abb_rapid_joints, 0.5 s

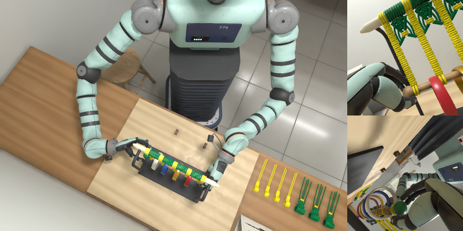R joints 40 58 -43 67 -48 97 -49, 515 -244 933, 59 81 2, -81 59 -6, 33, tips 13 16 105, 18 62 105, 4 62 105. L joints 47 22 -40 89 15 -38 71, 617 -23 937, 43 -53 -73, -81 12 -57, 17, tips 13 -25 104, 18 -54 105, 3 -55 105. Torso joints 252. Base. Camera 659 -131 1895, -30 -1 -95, -1 100 0
T_ROB_R: MoveAbsJ [39.8,58.0,-42.9,66.6,-48.2,96.8,-49.3], vmax, fine, tool0;
T_ROB_R: g_MoveTo 33.1;
T_ROB_R: Set_thumb [12.6,16.5,104.7];
T_ROB_R: Set_index [18.0,62.2,105.4];
T_ROB_R: Set_middle [3.5,62.2,105.2];
T_ROB_L: MoveAbsJ [46.5,22.0,-40.1,88.6,14.9,-38.5,71.0], vmax, fine, tool0;
T_ROB_L: g_MoveTo 17.3;
T_ROB_L: Set_thumb [12.9,-24.6,104.3];
T_ROB_L: Set_index [18.3,-54.2,104.9];
T_ROB_L: Set_middle [3.4,-54.6,104.9];
Set_torso [252.2];
Set_base [0.0,0.0,0.0];

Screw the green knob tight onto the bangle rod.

T_ROB_R: MoveAbsJ [30.6,65.7,-33.6,88.7,-62.1,63.2,-75.9], vmax, fine, tool0;
T_ROB_R: g_MoveTo 33.3;
T_ROB_R: Set_thumb [12.7,16.3,104.7];
T_ROB_R: Set_index [18.0,62.8,105.3];
T_ROB_R: Set_middle [3.0,62.8,105.2];
T_ROB_L: MoveAbsJ [46.6,22.0,-40.1,88.6,15.0,-38.5,71.0], vmax, fine, tool0;
T_ROB_L: g_MoveTo 2.6;
T_ROB_L: Set_thumb [15.2,-43.3,97.6];
T_ROB_L: Set_index [17.4,-44.1,101.8];
T_ROB_L: Set_middle [3.8,-49.4,103.0];
Set_base [0.2,-0.1,0.0];
